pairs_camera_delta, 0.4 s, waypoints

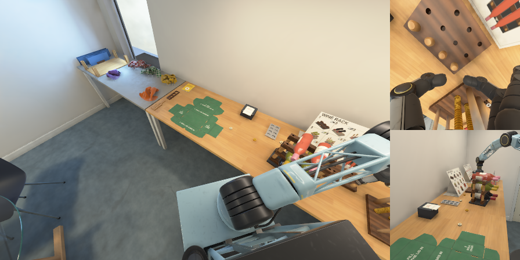R 1039 321 800, 0 63 78, 99 -11 9, 34, tips 0 -30 157, 30 125 157, 0 27 160, -30 122 160. Base. Camera 922, 0 -62 -78

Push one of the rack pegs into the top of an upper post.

position x=-1 y=+43 z=+53 rotation rx=+0.5 ry=+0.0 rz=-0.6 grip=+1 thumb thumb_x=+0 thumb_y=+0 thumb_z=+0 index index_x=+0 index_y=-1 index_z=+0 middle middle_x=+0 middle_y=+1 middle_z=+0 ring ring_x=+0 ring_y=+4 ring_z=-4 | base forward=+0 left=+0 turn_left=+0.0
